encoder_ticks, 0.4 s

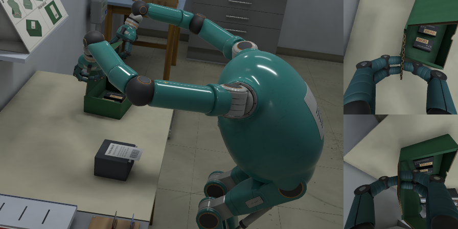R joints 113 71 -59 85 102 -74 -120, 653 -171 151, 28 43 -86, -93 35 -13, 0, tips 0 -10 129, 12 5 130, -12 6 130. L joints 121 65 -67 81 -75 72 -121, 661 117 159, 25 -45 -86, -95 -29 -13, 0, tips 0 9 129, 12 -6 130, -12 -6 130. Torso joints 293. Base. Camera 16 1781 972, 16 -87 -46, -97 -23 11
3335,2858,1379,3018,3213,1207,684,0,0,-10,129,12,5,130,-12,6,130,3425,2785,1284,2964,1198,2869,670,0,0,9,129,12,-6,130,-12,-6,130,293,0,0,2048

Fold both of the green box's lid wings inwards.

3343,2915,1340,3248,2992,1284,1229,0,0,3,120,12,-5,124,-12,-6,123,3461,2849,1212,3203,982,2768,1235,0,0,-3,121,12,6,123,-12,6,122,293,0,0,2048
